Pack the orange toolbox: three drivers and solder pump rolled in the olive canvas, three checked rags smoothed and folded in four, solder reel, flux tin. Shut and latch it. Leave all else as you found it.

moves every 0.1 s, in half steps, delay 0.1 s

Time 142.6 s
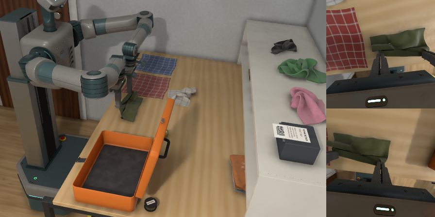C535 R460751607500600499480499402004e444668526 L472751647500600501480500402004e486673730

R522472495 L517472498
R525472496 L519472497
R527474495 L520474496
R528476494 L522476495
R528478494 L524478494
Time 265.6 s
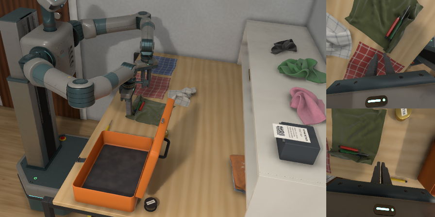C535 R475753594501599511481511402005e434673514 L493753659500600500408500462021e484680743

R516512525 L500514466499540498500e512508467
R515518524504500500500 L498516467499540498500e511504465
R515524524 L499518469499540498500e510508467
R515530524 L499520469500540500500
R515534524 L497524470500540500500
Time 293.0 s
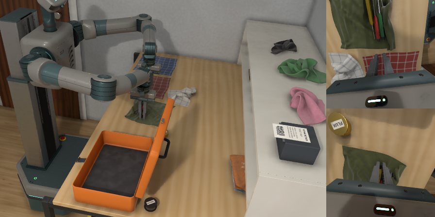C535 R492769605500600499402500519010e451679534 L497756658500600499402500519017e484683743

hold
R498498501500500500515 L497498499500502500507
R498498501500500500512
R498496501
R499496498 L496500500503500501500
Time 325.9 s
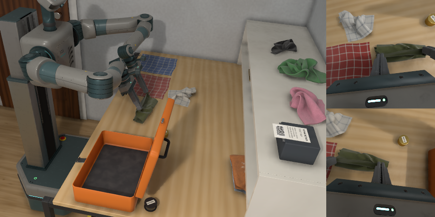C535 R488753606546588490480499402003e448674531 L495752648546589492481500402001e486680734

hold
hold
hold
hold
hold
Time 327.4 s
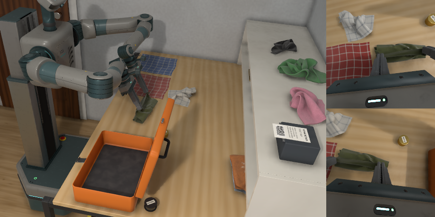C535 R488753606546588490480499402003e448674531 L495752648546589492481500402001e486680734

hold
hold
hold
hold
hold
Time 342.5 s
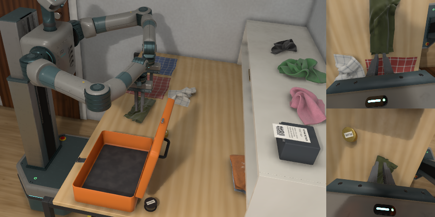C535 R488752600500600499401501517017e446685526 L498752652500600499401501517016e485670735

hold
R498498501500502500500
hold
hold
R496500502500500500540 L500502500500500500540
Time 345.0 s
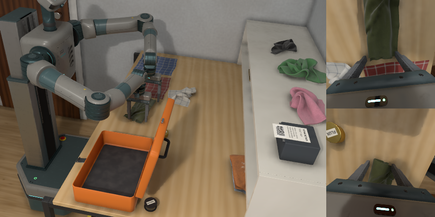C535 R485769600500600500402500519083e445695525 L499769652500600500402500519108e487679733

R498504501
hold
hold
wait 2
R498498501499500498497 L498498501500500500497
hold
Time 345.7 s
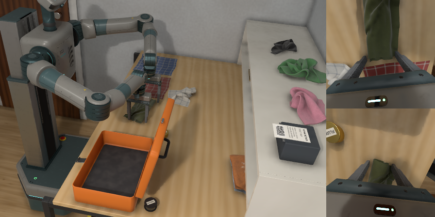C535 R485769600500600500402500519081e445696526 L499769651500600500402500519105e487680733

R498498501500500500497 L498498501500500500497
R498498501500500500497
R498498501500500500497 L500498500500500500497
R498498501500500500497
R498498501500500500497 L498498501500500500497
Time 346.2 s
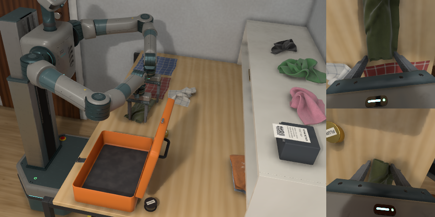C535 R485769601500600500402500519074e445696526 L499769651500600500402500519099e487680733

R500498500500500500497
R499498498500500500497 L498500501500500500497
R497498499500500500497
R497498499500500500497 L498498501500500500497
R498498501500500500497 L497498499
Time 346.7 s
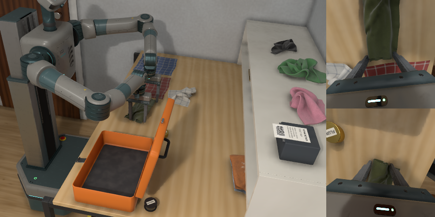C535 R485769600500600500402500519066e445696526 L499769652500600500402500519090e487680733

R498498501500500500497 L497498499502500499497
R498498501500500500497
R498498501500500500497 L498498501500500500497
R498498501500500500497
R498498501499500498497 L498498501499500498497
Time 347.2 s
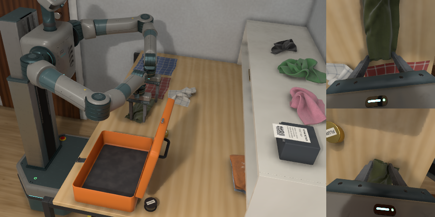C535 R485769600500600500402500519059e445696526 L499769651500600500402500519084e487680733

R498498501499500498497
R498500501500500500497 L498498501500500500497
R498500501500500500497
R498500501500500500497 L500498500500500500497
R498498501500500500497
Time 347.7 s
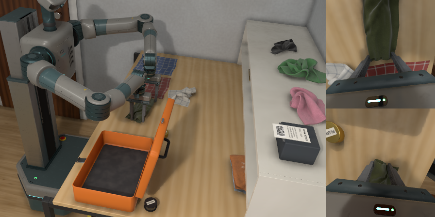C535 R485769601500600500402500519052e446696526 L499769652500600500402500519075e487680733

R497498499500500500497 L497498499500500500497
R499498498500500500497
R499498498500500500497 L498498501500500500497
R498498501500500500497
R498498501500500500497 L498498501500500500497
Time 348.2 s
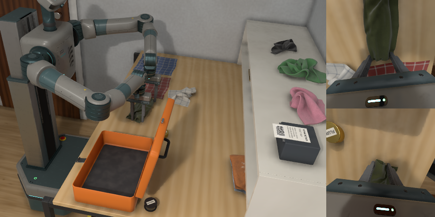C535 R485769600500600500402500519044e445696526 L499769651500600500402500519069e487680733

R498498501500500500497
R498498501500500500497 L498500501500500500497
R498498501500500500497
R498498501499500498497 L498498501499500498497
hold
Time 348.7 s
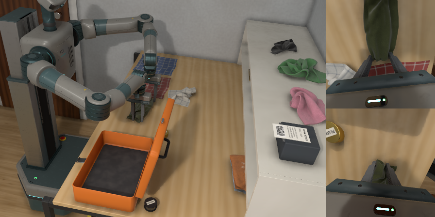C535 R485769601500600500402500519037e446696526 L499769652500600500402500519060e487680733

L498498501500500500497
hold
L499498498500500500497
hold
L497498499500500500497
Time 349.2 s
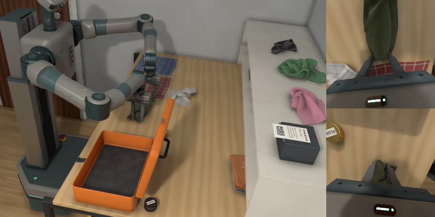C535 R485769601500600500402500519037e446696526 L499769651500600500402500519054e487680733

hold
L498498501500500500497
hold
hold
hold
hold
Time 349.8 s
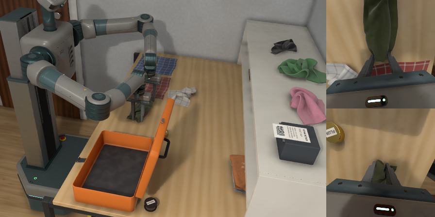C535 R485769601500600500402500519037e446696526 L499769651500600500402500519048e487680733

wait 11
R497498499500500500497 L498500501500500500497
R497498499500500500497
R498498501500500500497 L498498501500500500497
R498498501500500500497 L498498501500500500497
R498498501500500500497 L498498501499500498497
R500498500500500500497 L498498501499500498497
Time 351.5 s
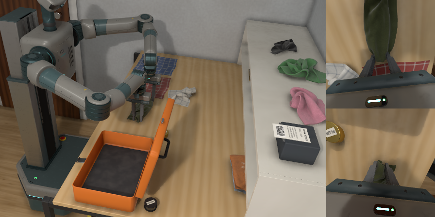C535 R485769601500600500402500519029e446696526 L499769652500600500402500519041e487680733

R500498500500500500497 L497498499500500500497
R498498501500500500497 L499498498500500500497
R498500501500500500497 L499498498500500500497
R497500499502500499497 L498498501500500500497
R497498499502500499497 L498498501502500499497
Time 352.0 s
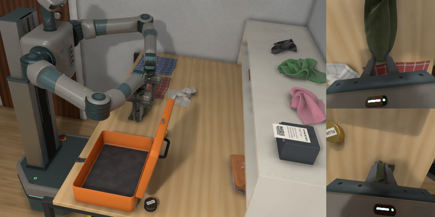C535 R485769601500600500402500519022e446696526 L499769651500600500402500519034e487680733

R497498499500500500497 L498498501502500499497
R498498501500500500497 L498498501500500500497
R498498501500500500497 L498498501500500500497
R498498501500500500497 L498500501500500500497
R498498501500500500497 L497500499500500500497
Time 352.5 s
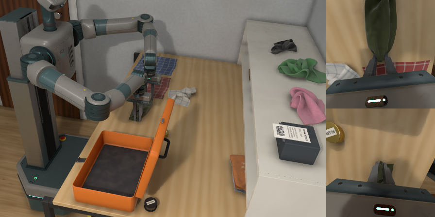C535 R485769601500600501402500519015e445696525 L499769652500600500402500519026e487680733

R498500501500500500497 L498498501500500500497
R498500501500500500497 L498498501500500500497
R498498501500500500497 L500498500500500500497
L500498500499500498497
R499498498500500500497 L497498499499500498497
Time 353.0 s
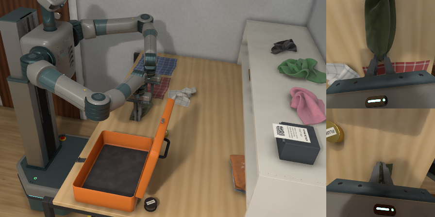C535 R485769601500600501402500519008e445696525 L499769651500600500402500519018e487680733

L498498501500500500497
L498498501500500500497
L500498500500500500497
L497500499500500500497
L498500501500500500497
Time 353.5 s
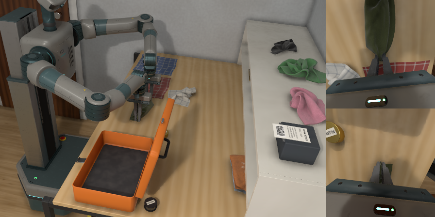C535 R485769600500600501402500519008e445696525 L499769651500600500402500519012e487680733

L498498501500500500497
L498498501
L498498501500500500497
hold
hold
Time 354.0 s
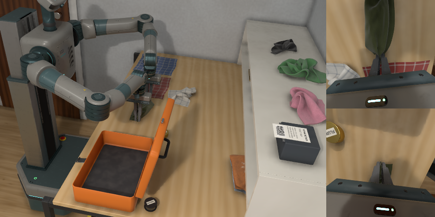C535 R485769600500600501402500519008e445696525 L499769652500600500402500519007e487680733

hold
L497500499500500500497
hold
hold
L498498501
hold
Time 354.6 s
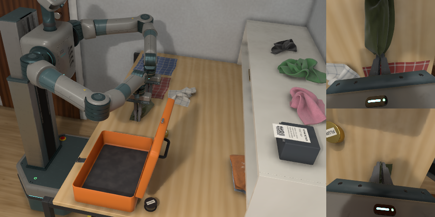C535 R485769600500600501402500519008e445696525 L499769651500600500402500519005e487680733

L498498501500500500506
hold
hold
hold
hold
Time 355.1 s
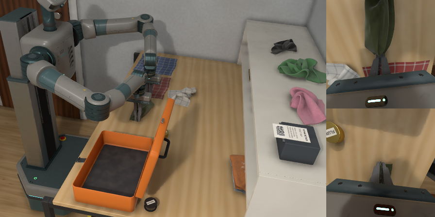C535 R485769600500600501402500519008e445696525 L499769651500600500402500519006e487680733

hold
hold
hold
hold
hold
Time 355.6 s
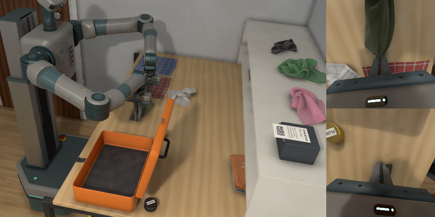C535 R485769600500600501402500519008e445696525 L499769651500600500402500519006e487680733

hold
hold
hold
hold
hold
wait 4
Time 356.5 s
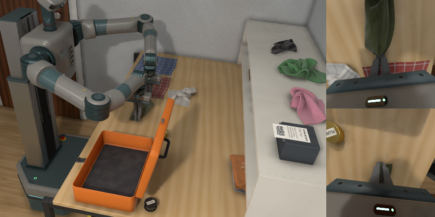C535 R485769600500600501402500519008e445696525 L499769651500600500402500519006e487680733

hold
hold
hold
hold
hold
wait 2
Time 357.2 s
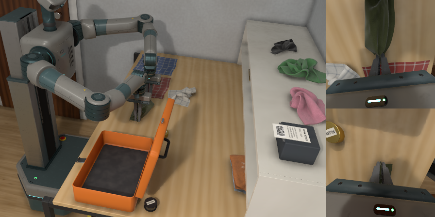C535 R485769600500600501402500519008e445696525 L499769651500600500402500519006e487680733

hold
hold
hold
hold
hold
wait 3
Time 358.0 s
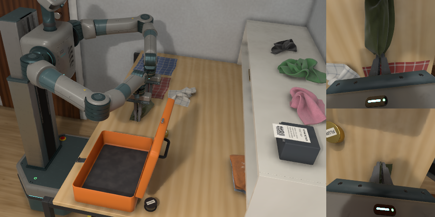C535 R485769600500600501402500519008e445696525 L499769651500600500402500519006e487680733

hold
hold
hold
hold
hold
hold
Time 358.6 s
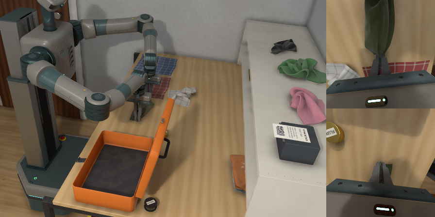C535 R485769600500600501402500519008e445696525 L499769651500600500402500519006e487680733

hold
hold
hold
hold
hold
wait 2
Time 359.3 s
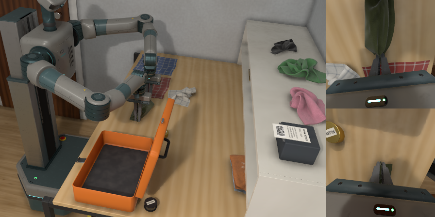C535 R485769600500600501402500519008e445696525 L499769651500600500402500519006e487680733

hold
hold
hold
hold
hold
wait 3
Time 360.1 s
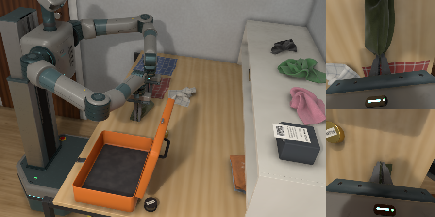C535 R485769600500600501402500519008e445696525 L499769651500600500402500519006e487680733

hold
hold
L500498500499500498490
R498498501
R498496501 L498496501
R498494501 L497494499
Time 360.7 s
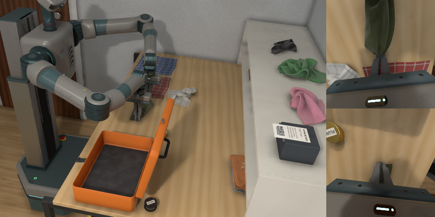C535 R485769600500600501402500519008e445696525 L499769651500600500402500519005e487680733

R500492500499500498500 L497492499
R501490502 L497490499
R501490502 L497490499
R499490503 L498490501
R498490501 L498490501
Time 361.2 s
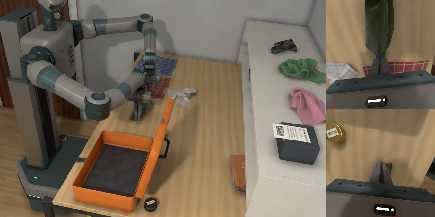C535 R486767601500600500402500519008e446695526 L498768651500600500402500519005e486679733

R498490501 L498488501
R500490500498502501500 L496488500
R500490500 L496490500
R500490500 L496490500
R500488500 L497488499
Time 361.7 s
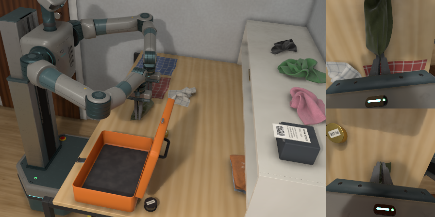C535 R486766601500600499402500520008e446694526 L498766651500600500402500519005e486678733

R500486500 L497486499
R498486501 L497486499
R499486503 L496486500
R501486502 L496486500
R501484502 L496484500
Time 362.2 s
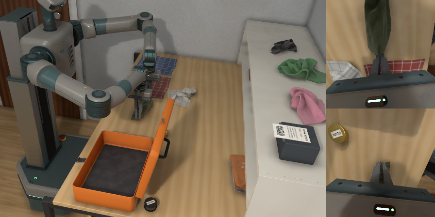C535 R486763601500600499402500520008e446693526 L498763651500600500402500519005e486677734

R500484500 L496484500
R500486500 L497486499e499488498
R500488500 L497488499
R500490500 L497490499
R498492501 L496492500
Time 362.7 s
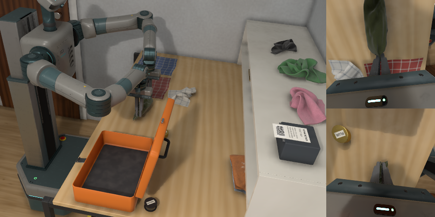C535 R487761601500600499402500520008e446691526 L498761651500600500402500519005e486675733

hold
hold
hold
hold
hold
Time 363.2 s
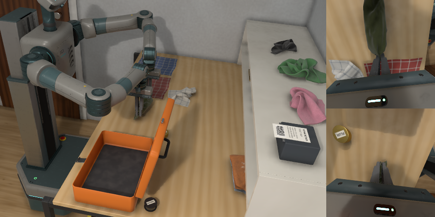C535 R487760601500600499402500520008e446691527 L497760651500600500402500519005e486674734

R497494499 L497494499
R497490499 L497490499
R496484497 L496482497
R495478498 L495476498
R495472498502498499500 L495468498
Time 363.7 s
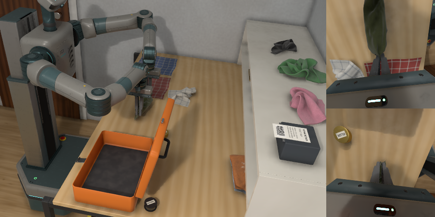C535 R486758600500600499402500520008e446690526 L497758651500600500402500519005e486673734

R495468498 L495466498
R495466498 L494464497
R495466498 L492464498
R492466498 L491462496
R491462496 L491458496
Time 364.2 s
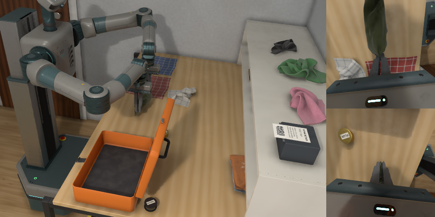C535 R485751600500600500402500519008e445687525 L496750650500600500402500519005e485669734

R487456493 L490454494501500502500
R486450491 L486448491
R485446490 L484444488e495466487
R484442488 L483440489
R482440487e488462491 L483440489
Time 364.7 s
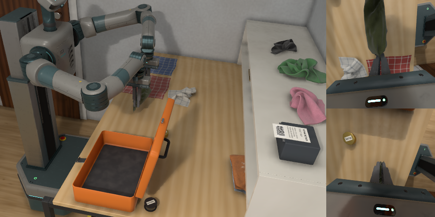C535 R483741598500600500402500519008e443681523 L494740648500600500402500519005e484663732

R483440489 L483440489
R485444490 L483442489
R485450490 L484446491
R487460493 L487460493
R491472496 L491472496
